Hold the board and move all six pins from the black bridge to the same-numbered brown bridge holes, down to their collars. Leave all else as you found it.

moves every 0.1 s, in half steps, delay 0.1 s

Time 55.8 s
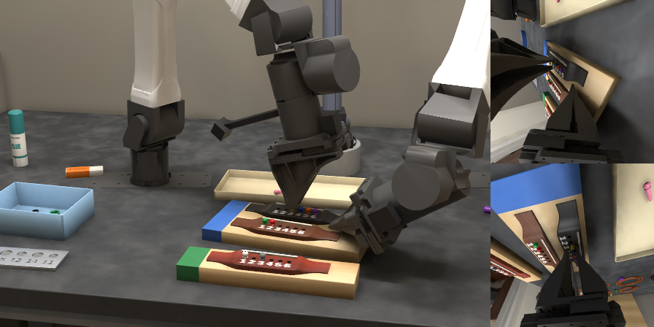C519 R520609517527595482535508593013 L527616508425558531555581480000

R498506502
R500500500500500502500
R500500500500500500500
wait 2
R500500500500500500497
R500500500500500500497
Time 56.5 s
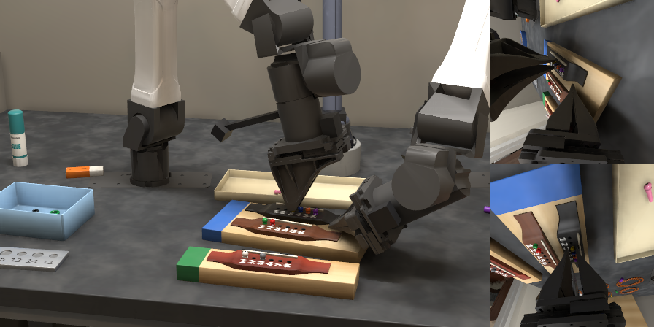C519 R520610517527595483535507593010 L527616508425558531555581480000

R500500500500500500497
hold
R500496500498500500497
R506478499497500496500
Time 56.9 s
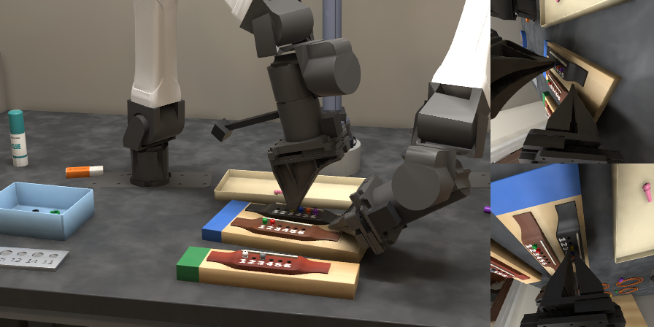C519 R520610517527595483535507594006 L527616508425558531555581480000

R510458499497500492500
R508448501497500492506
R504440501
R501436506499500496500
R495440507502500498500
